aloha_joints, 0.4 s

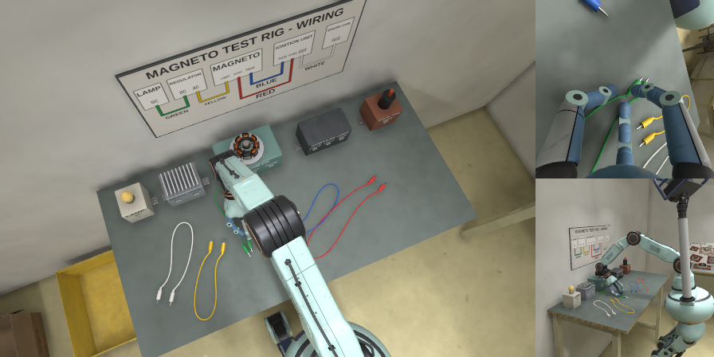R joints -8 50 80 5 83 -113, 395 87 842, -67 1 -74, -35 88 33, 22, tips 0 -20 147, 17 10 146, -16 9 146. Torso joints 259. Base. Camera 179 115 2003, 29 -13 -95, -38 -93 1
[-0.139, 0.879, 1.389, 0.091, 1.447, -1.969, 0.16, 0.000, -0.020, 0.147, 0.017, 0.010, 0.146, -0.016, 0.009, 0.146, 0.259, 0.000, 0.000, 0.000]

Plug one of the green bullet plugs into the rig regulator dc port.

[-0.147, 0.846, 1.483, 0.110, 1.376, -1.965, 0.16, 0.000, -0.019, 0.146, 0.016, 0.009, 0.146, -0.016, 0.009, 0.146, 0.259, 0.000, 0.000, 0.000]
